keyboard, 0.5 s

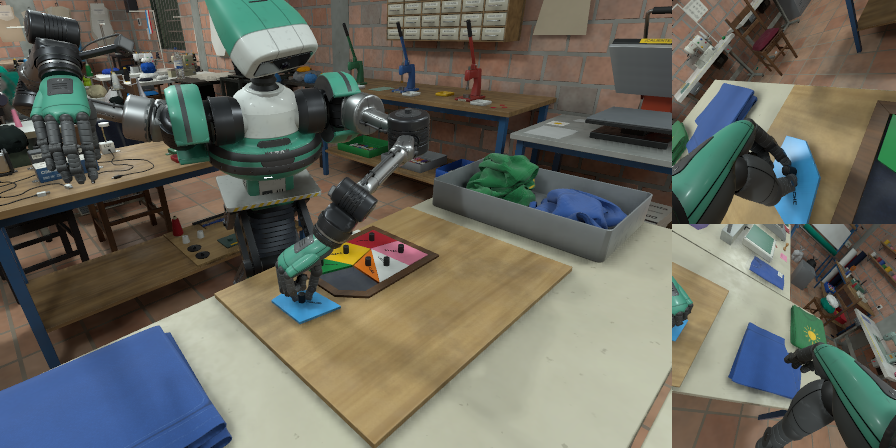R -406 197 649, 0 100 0, 38 0 -92, 96, tips 15 -12 123, 21 106 124, 4 106 125, -13 107 122, -28 104 102. L -83 471 649, 0 100 0, 99 0 13, 2, tips 15 -33 124, 16 -57 125, 6 -43 72, -10 -40 64, -22 -39 58. Camera 511, -1 44 90, 100 3 0

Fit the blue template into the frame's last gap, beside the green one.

L> d5 r26 w4 q10 x2 thumb 0 -2 0 index 0 1 0 middle 0 0 -5 ring 0 0 -4 little 0 0 -4
